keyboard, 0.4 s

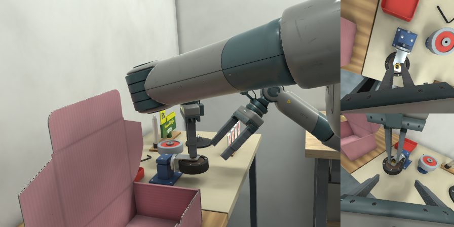R 136 397 1045, -73 68 -9, -13 0 99, 128. L 41 387 1006, 0 100 0, -9 0 100, 24. Base. Camera 494, -2 24 97, 100 8 0

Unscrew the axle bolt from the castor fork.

L> d1 q22 x24
